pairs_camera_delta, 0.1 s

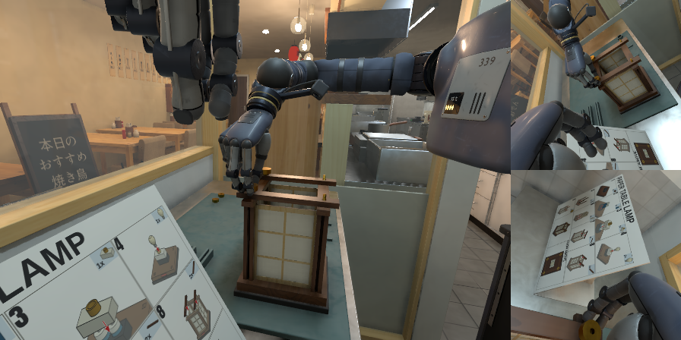R -9 26 483, -2 97 24, -54 19 -82, 18, tips 11 27 124, 25 61 126, 6 61 125, -10 43 56, -22 42 51. L -31 -41 147, -2 97 25, -5 24 -97, 20, tips 15 -29 124, 24 -65 125, 6 -64 125, -10 -40 66, -21 -39 60. Base. Camera 380, 2 -97 -24

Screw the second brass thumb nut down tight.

R: position x=+0 y=+0 z=+0 rotation rx=+0.0 ry=+0.1 rz=+0.1 grip=+6 thumb thumb_x=+0 thumb_y=-3 thumb_z=+0 index index_x=+0 index_y=+3 index_z=+0 middle middle_x=+0 middle_y=+3 middle_z=+0 ring ring_x=+0 ring_y=+0 ring_z=+0 little little_x=+0 little_y=+0 little_z=+0 | L: position x=+0 y=+0 z=+0 grip=+1 thumb thumb_x=+0 thumb_y=+0 thumb_z=+0 index index_x=+0 index_y=+0 index_z=+0 middle middle_x=+0 middle_y=+0 middle_z=+0 ring ring_x=+0 ring_y=+0 ring_z=-1 little little_x=+1 little_y=+0 little_z=-1 | base forward=+0 left=+0 turn_left=+0.0
